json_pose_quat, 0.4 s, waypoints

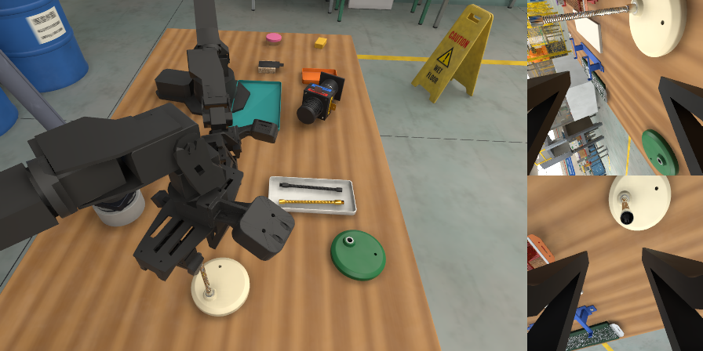R 289 -158 203, 2 -5 -100, 23 97 -5, 40. L 264 -9 129, 35 -82 -46, -1 49 -87, 66. Camera 408 -330 585, -15 65 -75, 97 24 1
{"right": {"position": [0.289, -0.158, 0.203], "rotation": [0.015, 0.114, 0.993, -0.025], "gripper": 0.040}, "left": {"position": [0.264, -0.009, 0.129], "rotation": [0.152, -0.095, 0.849, -0.497], "gripper": 0.066}}

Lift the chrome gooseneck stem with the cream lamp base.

{"right": {"position": [0.281, -0.148, 0.199], "rotation": [0.018, 0.185, 0.982, -0.024]}, "left": {"position": [0.223, -0.024, 0.102], "rotation": [0.109, -0.104, 0.712, -0.686]}}
